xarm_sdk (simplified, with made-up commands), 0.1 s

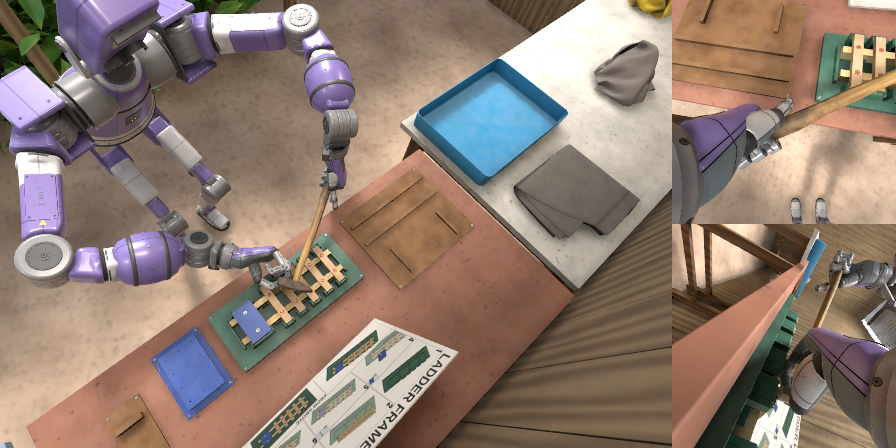R 694 -76 853, 98 -14 -15, 15 99 4, 0, tips 17 40 106, 19 51 108, 7 44 67, -10 41 60. L 569 174 847, -45 -50 -74, -72 -29 63, 0, tips 64 -96 78, 22 -38 62, 5 -41 52, -12 -41 47. Base. Camera 905 -242 1770, -22 37 -90, 76 64 8
right.set_servo_cartesian([694.0, -75.7, 852.9, 164.5, 80.8, 156.2])
right.set_gripper_position(0)
right.move_thumb(16.8, 39.9, 106.3)
right.move_index(19.1, 51.3, 108.1)
right.move_middle(6.8, 43.9, 67.4)
right.move_ring(-10.0, 41.1, 60.1)
left.set_servo_cartesian([568.8, 174.3, 847.5, 139.5, -13.5, -57.0])
left.set_gripper_position(0)
left.move_thumb(64.4, -96.4, 78.4)
left.move_index(22.2, -38.0, 62.2)
left.move_middle(5.4, -41.3, 52.1)
left.move_ring(-12.2, -41.0, 47.3)
base.move(0.0, 0.0, 0.0)

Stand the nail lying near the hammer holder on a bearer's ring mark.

right.set_servo_cartesian([694.1, -75.8, 853.2, 164.5, 80.9, 156.2])
right.move_thumb(16.8, 36.9, 106.3)
right.move_index(19.1, 54.3, 108.1)
right.move_middle(6.7, 44.1, 67.2)
right.move_ring(-10.0, 41.6, 59.8)
left.set_servo_cartesian([569.0, 174.3, 847.9, 139.6, -13.8, -57.0])
left.move_thumb(63.4, -95.8, 79.7)
left.move_index(22.4, -39.3, 58.5)
left.move_middle(5.1, -44.7, 52.2)
left.move_ring(-12.2, -42.1, 46.3)
base.move(-0.1, 0.0, 0.0)
